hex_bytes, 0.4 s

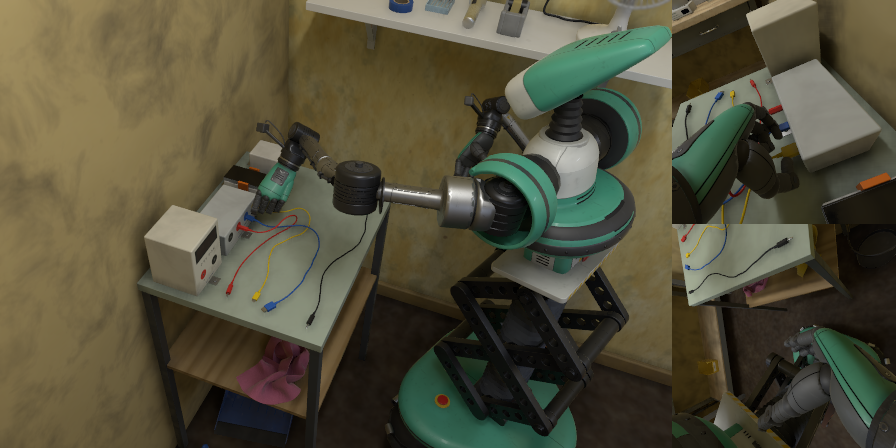R 424 978 1253, 7 24 -97, -62 77 15, 96, tips 15 -12 123, 21 106 124, 4 106 125, -13 107 122, -28 104 102. L -137 1053 1191, -32 94 10, 32 1 95, 15, tips 17 -27 107, 17 -70 108, 6 -44 74, -10 -40 66, -22 -39 59. Base. Camera 1901, 4 68 73, 100 -6 0

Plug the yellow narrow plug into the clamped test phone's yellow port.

8008008008008008000008008008008008008008008008008008008008008008006C97FB503800800800DA88008008007FF80D7FF800800800800800800800800800800800800
